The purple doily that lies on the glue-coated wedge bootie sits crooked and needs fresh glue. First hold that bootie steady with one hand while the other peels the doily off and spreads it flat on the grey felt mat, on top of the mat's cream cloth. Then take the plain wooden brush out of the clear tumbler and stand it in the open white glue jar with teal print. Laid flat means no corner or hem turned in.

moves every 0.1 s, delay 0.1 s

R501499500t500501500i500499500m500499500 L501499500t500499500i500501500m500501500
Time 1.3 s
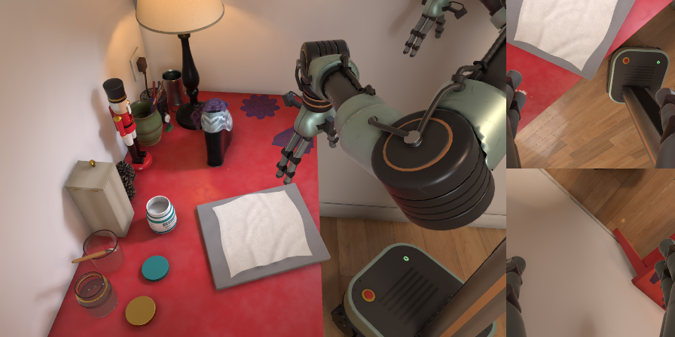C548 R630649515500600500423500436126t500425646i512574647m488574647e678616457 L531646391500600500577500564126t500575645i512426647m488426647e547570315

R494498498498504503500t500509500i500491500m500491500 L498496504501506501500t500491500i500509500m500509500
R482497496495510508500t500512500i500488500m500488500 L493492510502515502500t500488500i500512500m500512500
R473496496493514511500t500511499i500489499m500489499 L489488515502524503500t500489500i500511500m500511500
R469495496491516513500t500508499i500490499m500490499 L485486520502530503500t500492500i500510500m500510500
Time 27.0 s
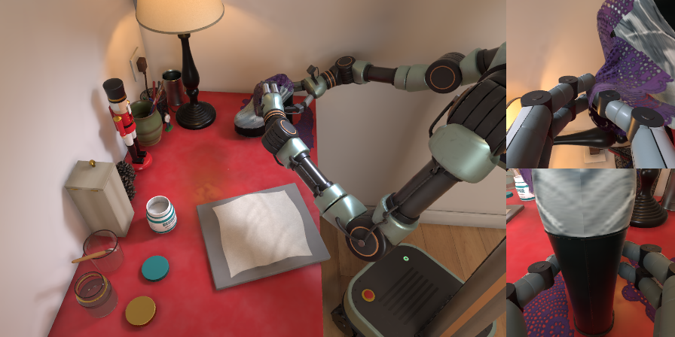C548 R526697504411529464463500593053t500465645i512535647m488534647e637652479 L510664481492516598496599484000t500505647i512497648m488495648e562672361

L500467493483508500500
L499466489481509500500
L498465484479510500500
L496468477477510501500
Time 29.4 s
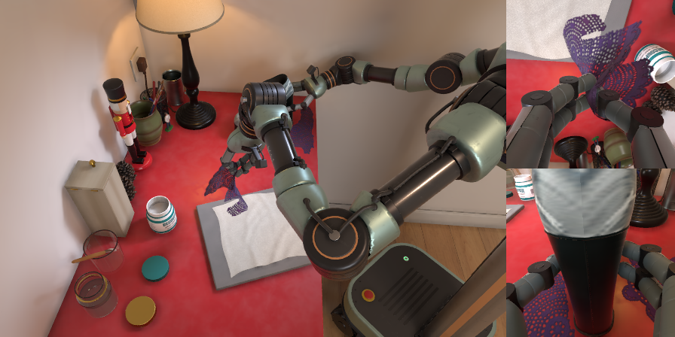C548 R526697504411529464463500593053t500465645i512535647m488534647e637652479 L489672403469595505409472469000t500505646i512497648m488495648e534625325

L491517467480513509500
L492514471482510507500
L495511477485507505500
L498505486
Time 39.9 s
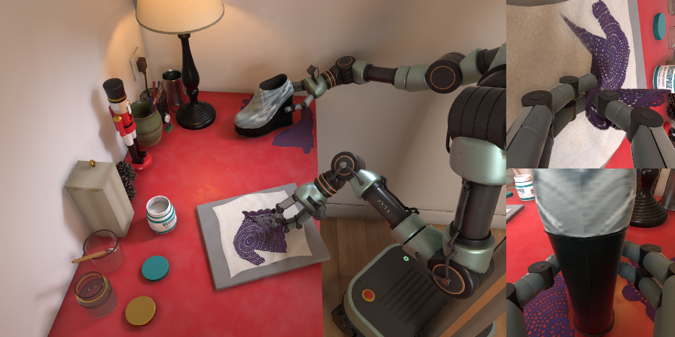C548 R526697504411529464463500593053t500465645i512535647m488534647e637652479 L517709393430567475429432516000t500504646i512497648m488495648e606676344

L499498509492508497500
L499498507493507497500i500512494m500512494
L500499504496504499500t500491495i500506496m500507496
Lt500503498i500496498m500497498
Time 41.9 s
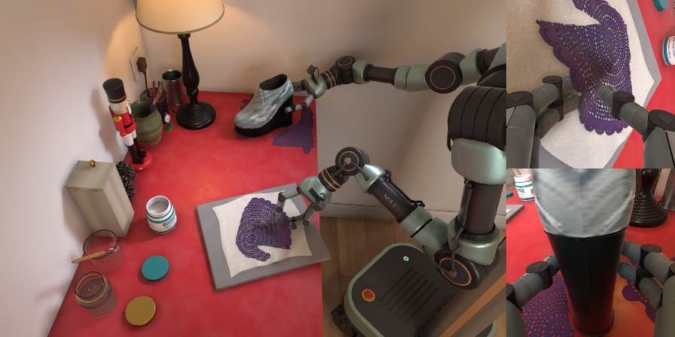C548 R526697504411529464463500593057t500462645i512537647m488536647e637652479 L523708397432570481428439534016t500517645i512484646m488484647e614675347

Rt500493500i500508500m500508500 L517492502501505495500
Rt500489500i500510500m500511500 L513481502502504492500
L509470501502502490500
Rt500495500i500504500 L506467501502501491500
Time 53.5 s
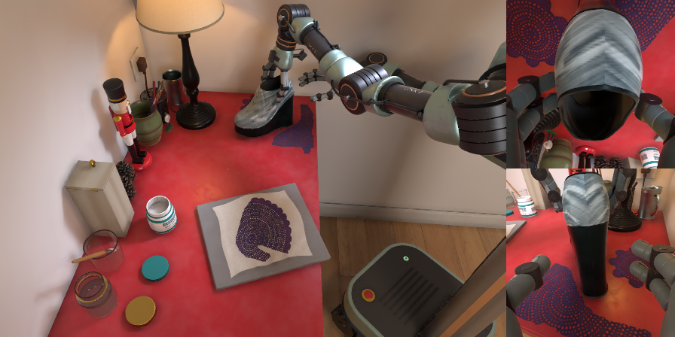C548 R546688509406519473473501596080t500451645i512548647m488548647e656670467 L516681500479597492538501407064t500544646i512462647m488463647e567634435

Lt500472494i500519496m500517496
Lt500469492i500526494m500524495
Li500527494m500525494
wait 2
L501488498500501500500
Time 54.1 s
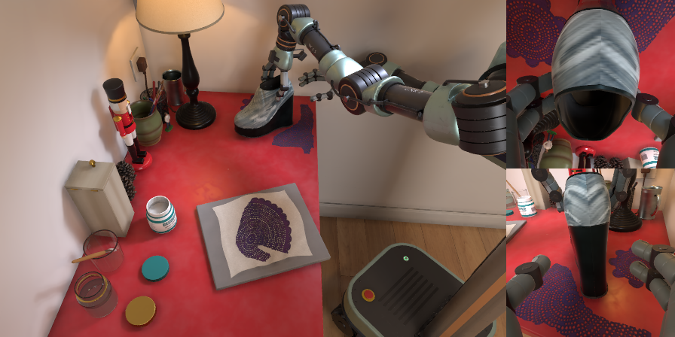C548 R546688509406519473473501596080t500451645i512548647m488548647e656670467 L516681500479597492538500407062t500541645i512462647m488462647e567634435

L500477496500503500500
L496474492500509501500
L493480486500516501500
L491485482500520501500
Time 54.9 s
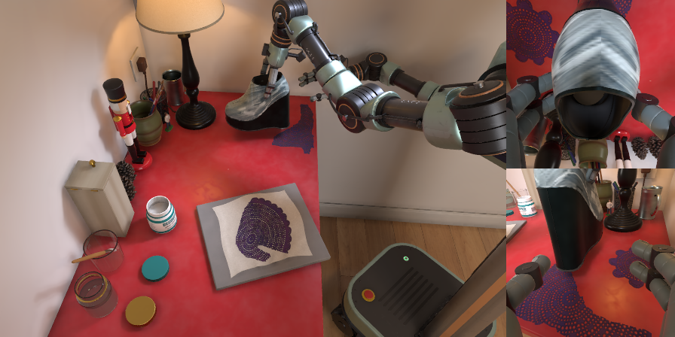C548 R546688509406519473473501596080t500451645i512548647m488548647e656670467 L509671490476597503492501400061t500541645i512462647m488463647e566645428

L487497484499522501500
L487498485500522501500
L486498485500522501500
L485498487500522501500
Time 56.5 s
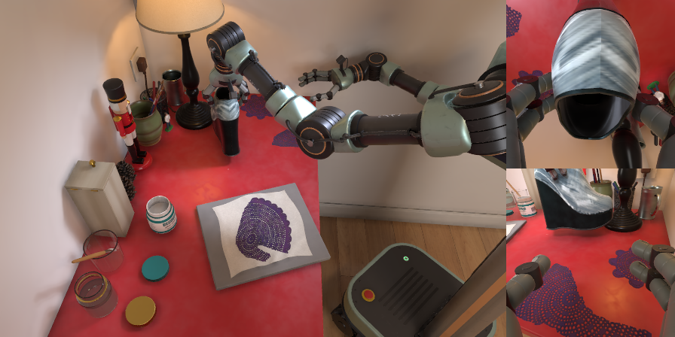C548 R546688509406519473473500596080t500451645i512548647m488548647e656670467 L479673473496596527401500483061t500541645i512462647m488463647e539640407

L481506496501521501500
L486508496501516501500
L491509497500510501500
L497511499500505500500
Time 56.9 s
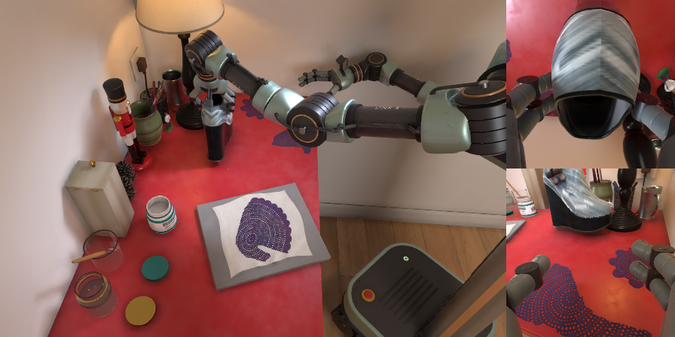C548 R546688509406519473473500596080t500451645i512548647m488548647e656670467 L472677471502596528400500508061t500541645i512462647m488463647e534632408

L501511500
L502506499
hold
hold
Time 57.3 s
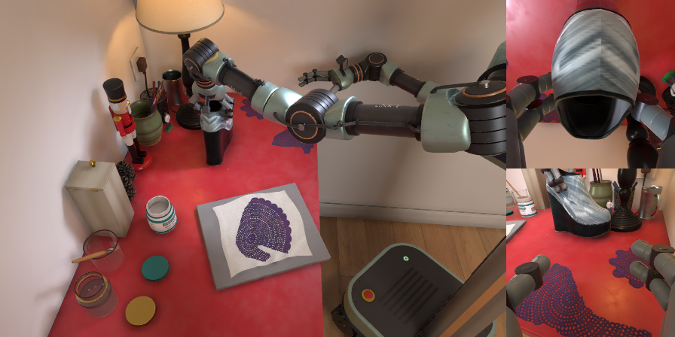C548 R546688509406519473473501596080t500451645i512548647m488548647e656670467 L471681471503596528400500509061t500541645i512462647m488463647e534631408

hold
hold
hold
L504496500
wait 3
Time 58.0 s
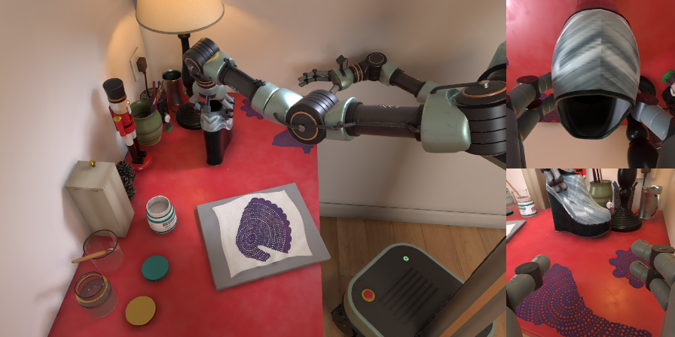C548 R546688509406519473473501596080t500451645i512548647m488548647e656670467 L472681472502596528400500509061t500541645i512462647m488463647e534632408

L502498499t500483497i500515498m500514498
Lt500498500i500502500m500501500
Lt500501500i500499500m500499500
Lt500502500i500497500m500497500
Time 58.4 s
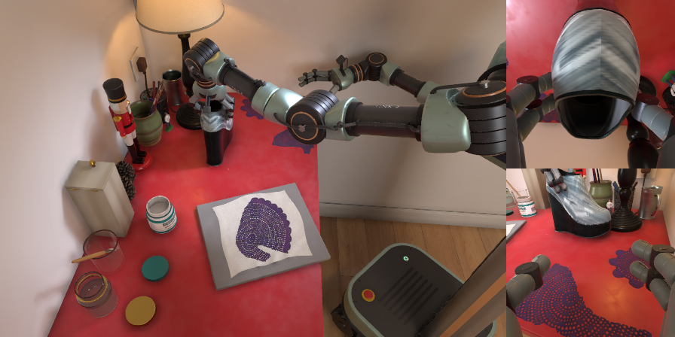C548 R546688509406519473473500596080t500451645i512548647m488548647e656670467 L472681472502596528400500509064t500542645i512461647m488462647e534632408

Lt500503500i500496500m500496500
Lt500506500i500493500m500492500
Lt500510500i500490500m500489500
Lt500507500
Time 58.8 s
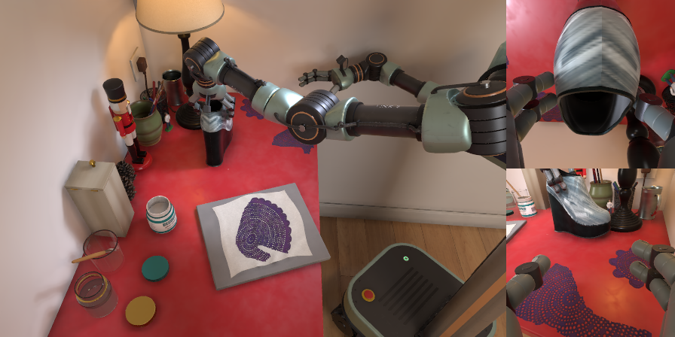C548 R546688509406519473473500596080t500451645i512548647m488548647e656670467 L472681472502596528400500509074t500547645i512455647m488456647e534632408

Lt500503500
hold
hold
L502499500
hold
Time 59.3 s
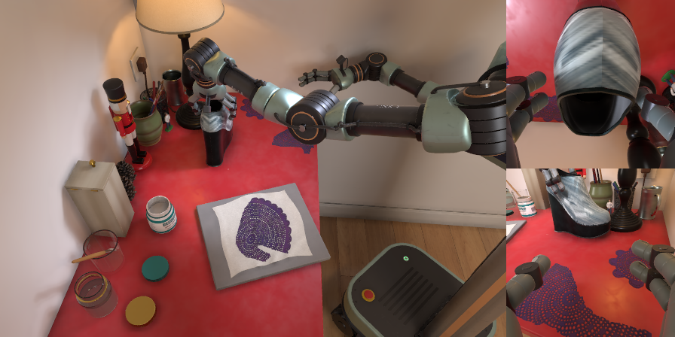C548 R546688509406519473473500596080t500451645i512548647m488548647e656670467 L472681472502596528400500509086t500552645i512449647m488449647e534632408

hold
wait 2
L502492497
L501480494
L501468490
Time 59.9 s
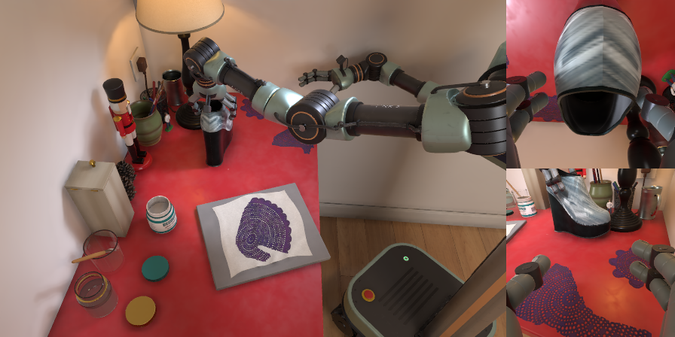C548 R546688509406519473473501596080t500451645i512548647m488548647e656670467 L472679471502596528400500509086t500552645i512449647m488449647e534632407

L501457487
L498456479498501502500
L492463468496502504500
L486475456493503507500t500490500i500506500m500507500
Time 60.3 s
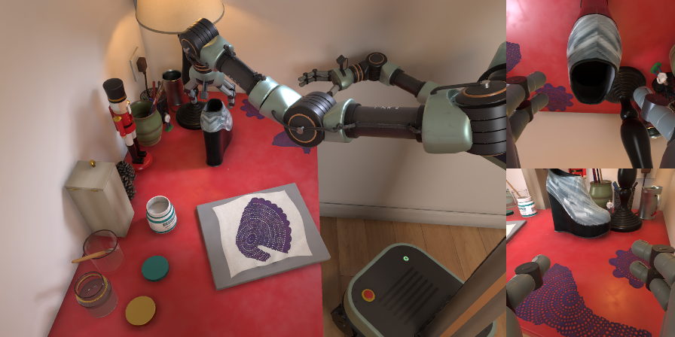C548 R546688509406519473473500596080t500451645i512548647m488548647e656670467 L471662464500597526401498510086t500552645i512449647m488449647e531631403

L483486448490503510500t500485500i500511500m500511500
L480495442488503513500t500488500i500511500m500511500
L480503441487502514500i500511500m500512500
L480509443486501514500t500496500i500512500m500512500
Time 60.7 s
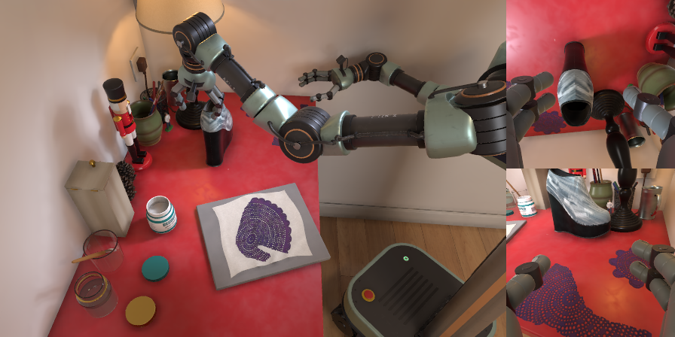C548 R546688509406519473473500596080t500451645i512548647m488548647e656670467 L462658441485598512403484515063t500539645i512459647m488459647e529637391

L480513445485500515500t500489500i500512500m500512500
L479517445484500517500t500488500i500513500m500512500
L479518446484500518500t500488500i500511500m500507500
L479518446484501519500t500495500i500506500m500506500
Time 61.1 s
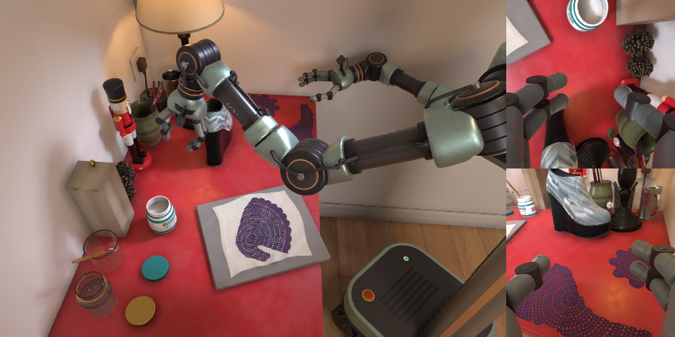C548 R546688509406519473473500596080t500451645i512548647m488548647e656670467 L452665417463592491409466521038t500528646i512473647m488474647e531645375

L478518447483502519500t500498500m500501500
L476518446482504520500t500494498i500505498m500506498
L475516446481506521500t500497500i500502500m500502500
L476514447481508520500t500495499i500505499m500504499
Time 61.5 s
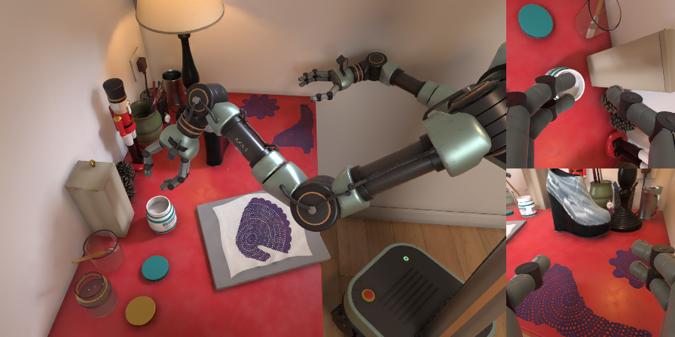C548 R546688509406519473473500596080t500451645i512548647m488548647e656670467 L441672394439574472422449536026t500522645i512479646m488479646e536651357

L474512445481509519500t500501501i500499501m500500501
L474509447482509516500i500499500
L476507450483509513500
L480504457485508510500
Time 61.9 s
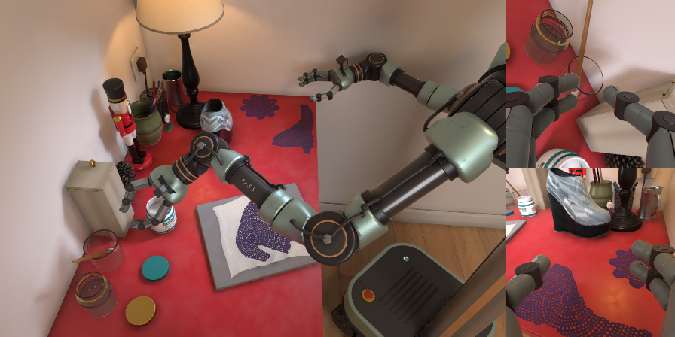C548 R546688509406519473473500596080t500451645i512548647m488548647e656670467 L429677370419546464442445560025t500522645i512480647m488479647e540649340

L485501468490506507500
L491500479494503504500
L497499491497501502500
L500498497
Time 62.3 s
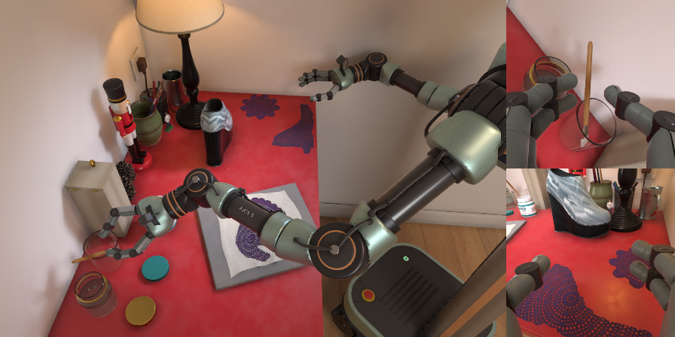C548 R546688509406519473473500596080t500451645i512548647m488548647e656670467 L423678358413535465451449571026t500522646i512479647m488479647e540646336

hold
hold
L493502496
L484505493
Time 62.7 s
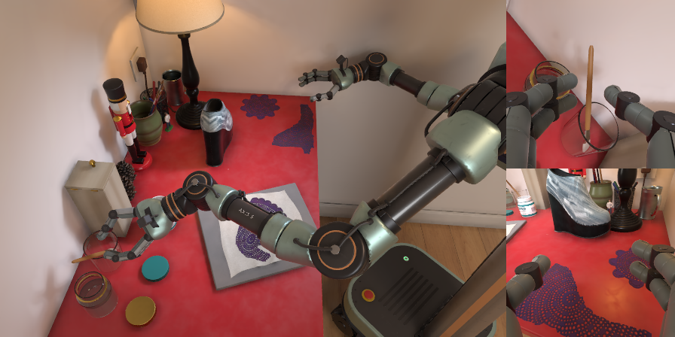C548 R546688509406519473473500596080t500451645i512548647m488548647e656670467 L422678357413534465452449572026t500522646i512479647m488479647e540647337

L480507492
L481507492
L483505492
L485505493
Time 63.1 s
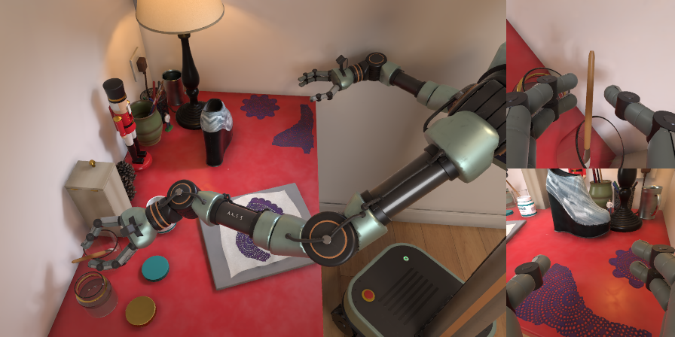C548 R546688509406519473473500596080t500451645i512548647m488548647e656670467 L413682354413534465452450571026t500522646i512479647m488479647e537648345

L491502496
hold
hold
Lt500496500i500504500m500505500
Lt500495500i500505500m500506500
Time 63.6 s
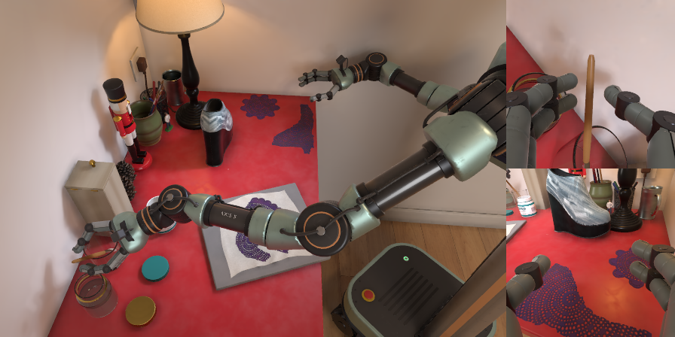C548 R546688509406519473473500596080t500451645i512548647m488548647e656670467 L410683353413534465452449572026t500522646i512479647m488479647e535647349

Lt500495500i500505500m500506500
Lt500495500i500505500m500506500
Lt500495500i500505500m500506500
Lt500495500i500505500m500506500
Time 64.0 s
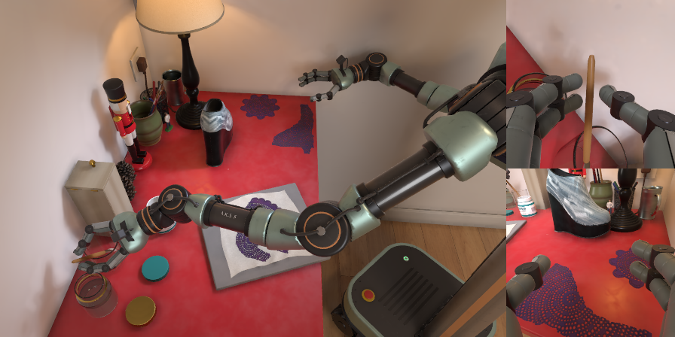C548 R546688509406519473473501596080t500451645i512548647m488548647e656670467 L410683353413534465452449572013t500516646i512485647m488486647e535647349

Lt500495500i500505500m500506500
Lt500495500i500505500m500506500
Lt500499500i500505500m500501499
Li500505500
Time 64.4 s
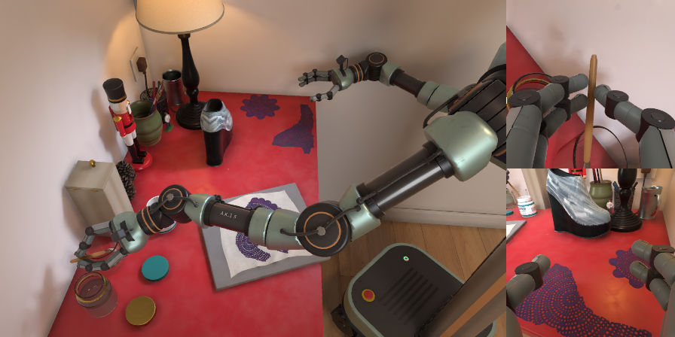C548 R546688509406519473473500596080t500451645i512548647m488548647e656670467 L410683353413534465452449572004t500512646i512491647m488491648e535647349

Lt500495498i500502499m500506498
Lt500489495i500505497m500509497
Lt500491497i500503498m500507498
Lt500494498
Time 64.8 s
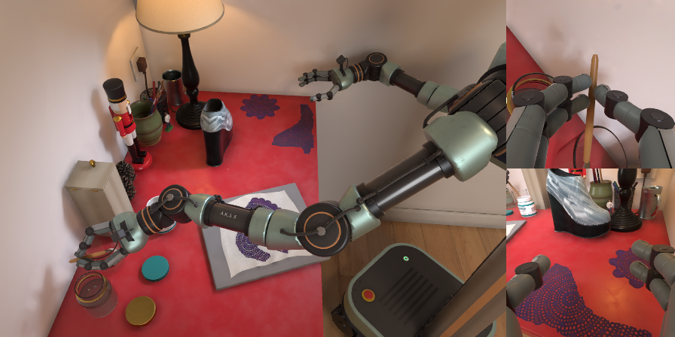C548 R546688509406519473473500596080t500451645i512548647m488548647e656670467 L410683353413534465452449572000t500507644i512495646m488495646e535647349

hold
hold
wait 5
Lt500501500i500499500m500501500
hold
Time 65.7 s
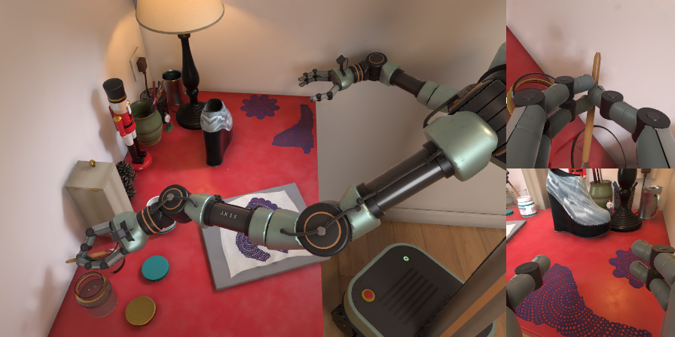C548 R546688509406519473473500596080t500451645i512548647m488548647e656670467 L410683353413534465452449572000t500506644i512495645m488496646e535647349

hold
Lt500499500
Lt500497499i500502499m500503499
Lt500499500i500499500m500500499
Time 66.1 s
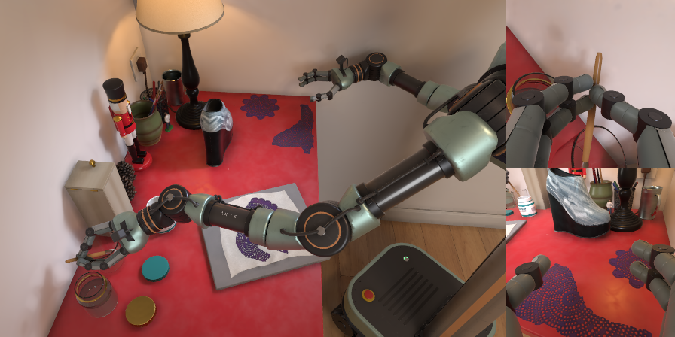C548 R546688509406519473473500596080t500451645i512548647m488548647e656670467 L410683353413534465452449572000t500507644i512494645m488496646e535647349

Lt500507501i500493501m500492501
Lt500514501i500486501m500484501
Lt500514501i500486501m500484501
hold
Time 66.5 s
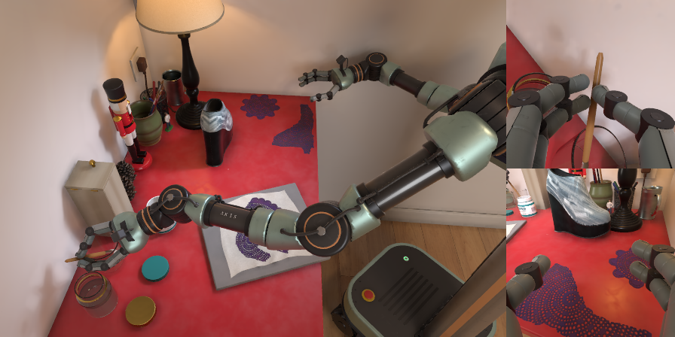C548 R546688509406519473473500596080t500451645i512548647m488548647e656670467 L410683353413534465452449572012t500516645i512486646m488487646e535647349

hold
hold
Lt500501500
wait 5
L500500500498501499500t500499500i500501500m500501500
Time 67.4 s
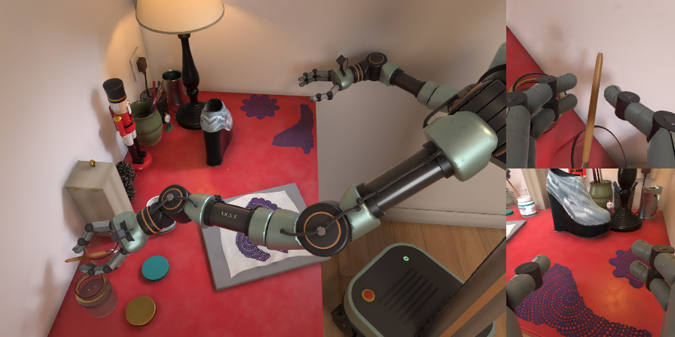C548 R546688509406519473473500596080t500451645i512548647m488548647e656670467 L410683353413534465452449572026t500522645i512479647m488479647e535647349

L497501501496501498500t500495499i500503499m500504499
L496501502495502498500t500498500i500502500m500502500
L497501503496502499500t500496499i500504499m500504499
Lt500501500i500500501m500499500
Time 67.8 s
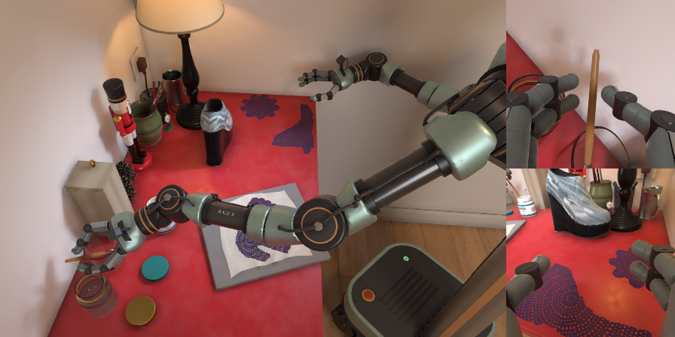C548 R546688509406519473473501596080t500451645i512548647m488548647e656670467 L408684354413534465452455576020t500519645i512481646m488482646e534647352

L501499500499500500500m500499500
hold
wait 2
Lt500496500i500506499m500504500
hold
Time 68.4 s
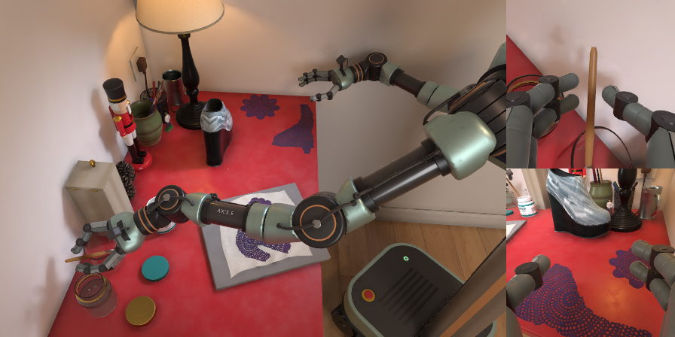C548 R546688509406519473473500596080t500451645i512548647m488548647e656670467 L408685354413534465452456576022t500520645i512481647m488481646e534647353

Lt500496500i500506499m500504500
Lt500496500i500505500m500504500
Lt500496500i500504500m500504500
Lt500496500i500504500m500504500
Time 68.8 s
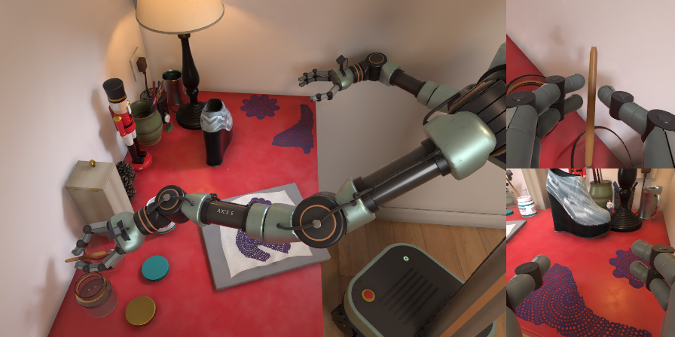C548 R546688509406519473473500596080t500451645i512548647m488548647e656670467 L408685354413534465452456576011t500515645i512488646m488486646e534647353

Lt500496500i500505500m500504500
Lt500501500m500504500
Li500499500m500504500
Lt500499500i500501500m500501500
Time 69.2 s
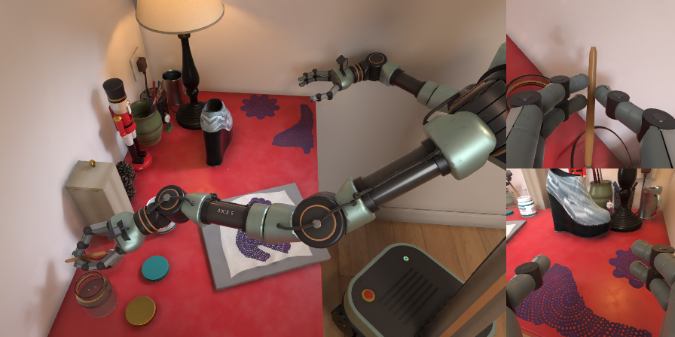C548 R546688509406519473473500596080t500451645i512548647m488548647e656670467 L408685354413534465452456576006t500514646i512491647m488490647e534647353

Lt500493498i500505498m500502499
Lt500488495i500509496m500505497
Lt500486494i500510496m500508496
Li500510496m500509496
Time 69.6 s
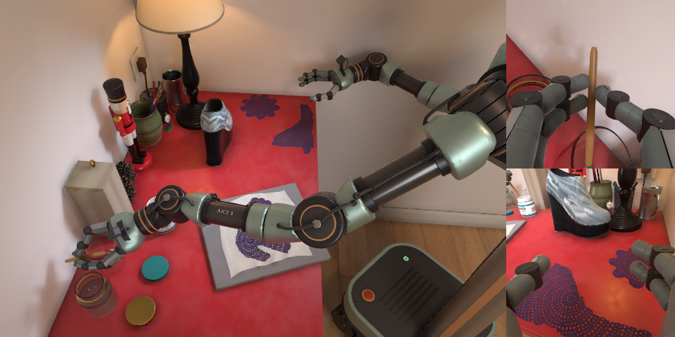C548 R546688509406519473473500596080t500451645i512548647m488548647e656670467 L408685354413534465452456576003t500511645i512492646m488491646e534647353

Lt500488495
hold
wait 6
L501485499500501501500
L500472498499503503500
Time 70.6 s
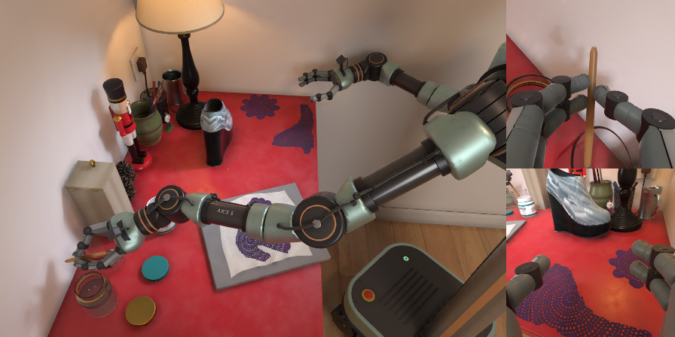C548 R546688509406519473473500596080t500451645i512548647m488548647e656670467 L408684354413534465452456576003t500511645i512492646m488491646e534647352

L499463498498503504500
L499462498499503505500
L499460498499503505500
L502462499498504505500
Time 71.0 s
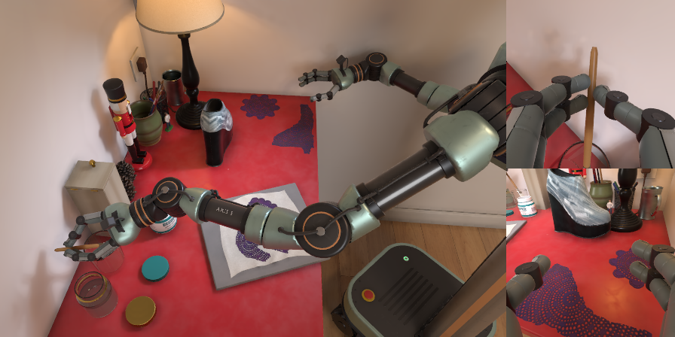C548 R546688509406519473473500596080t500451645i512548647m488548647e656670467 L407669353409528468459454579003t500511645i512492646m488491646e534643343

L511468507498504506500
L521476517498505507500
L531487526498505507500
L536494530498505507500
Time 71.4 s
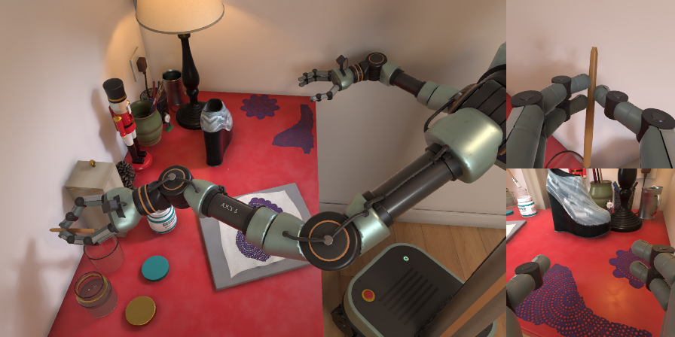C548 R546688509406519473473500596080t500451645i512548647m488548647e656670467 L412658358405519474468454583003t500511645i512492646m488491646e537639333

L538498532498505507500
L538498533498505507500
L537498531498504507500
L535498529498504507500
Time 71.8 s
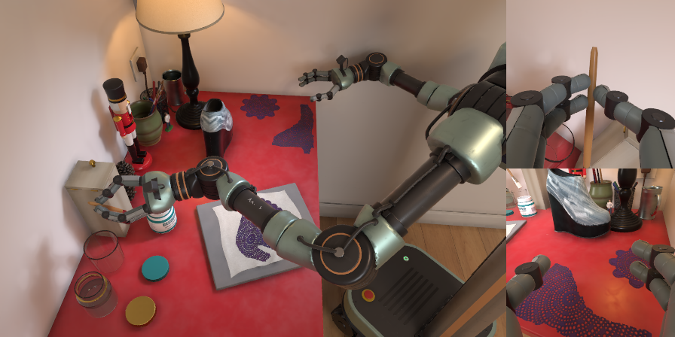C548 R546688509406519473473500596080t500451645i512548647m488548647e656670467 L427657372402509480478454586003t500511645i512492647m488491646e542643329

L528498524499504505500
L521498517499503504500
L512498509
hold
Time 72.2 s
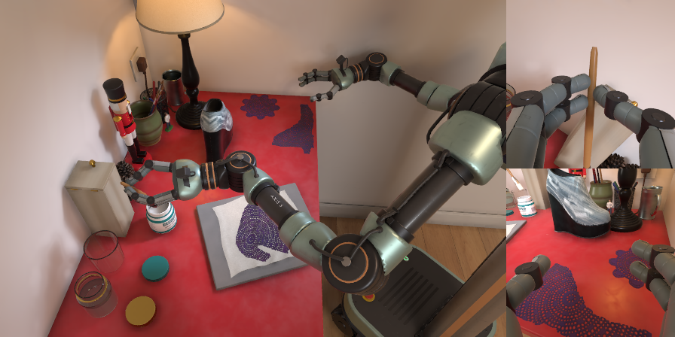C548 R546688509406519473473500596080t500451645i512548647m488548647e656670467 L438657381401502485486454588003t500511645i512492647m488491646e546648329

hold
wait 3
L501498500
hold
L501499500
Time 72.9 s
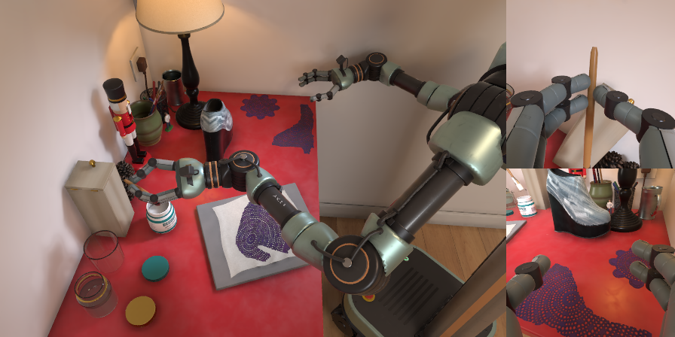C548 R546688509406519473473500596080t500451645i512548647m488548647e656670467 L438657382401502485486454588003t500511645i512492647m488491646e546648329

hold
hold
L503508499
L504518499
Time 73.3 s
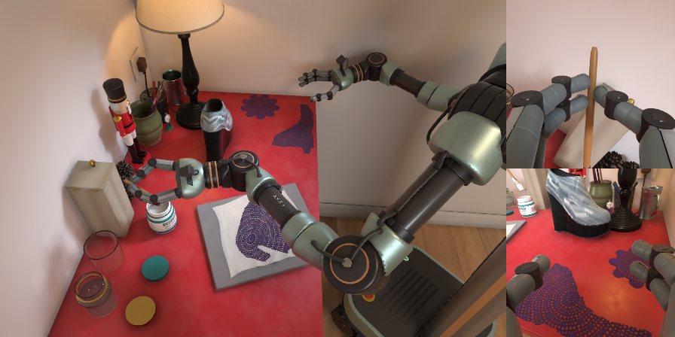C548 R546688509406519473473500596080t500451645i512548647m488548647e656670467 L438658382401502485486454588003t500511645i512492647m488491646e547649330

L504523499
L503522500
L503521502
L503519503
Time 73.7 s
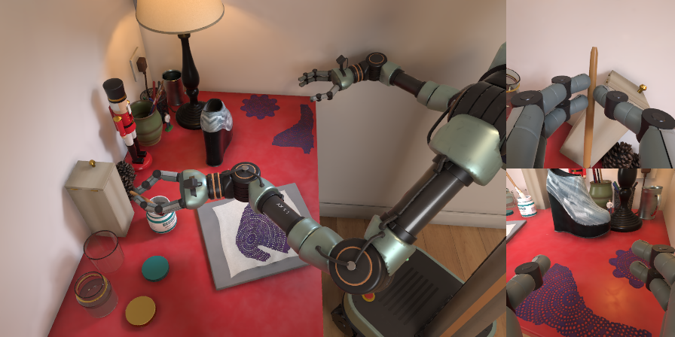C548 R546688509406519473473500596080t500451645i512548647m488548647e656670467 L439668382401502485486454588003t500511645i512492647m488491646e551656334

L503518504
L502518505
L502517505
L502518505
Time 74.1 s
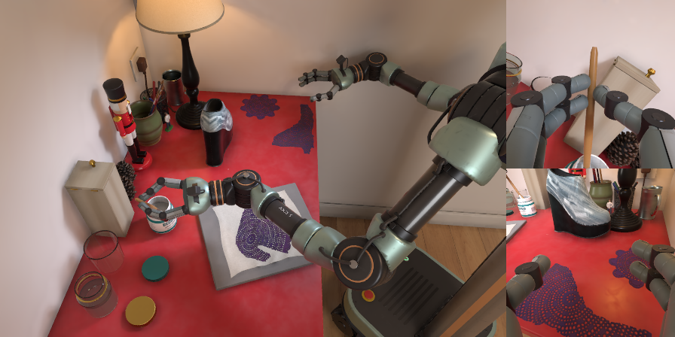C548 R546688509406519473473500596080t500451645i512548647m488548647e656670467 L439677384401502485486454588003t500511645i512492647m488491646e554661339

L502517505
L502515504
L502509502
hold
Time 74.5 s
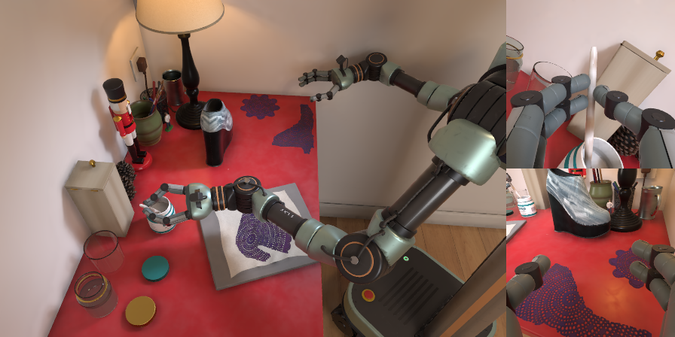C548 R546688509406519473473500596080t500451645i512548647m488548647e656670467 L439683386401502485486454588003t500511645i512492647m488491646e556664344

hold
hold
Lt500494498i500505498m500504498
L501498500t500499500i500501500m500500501
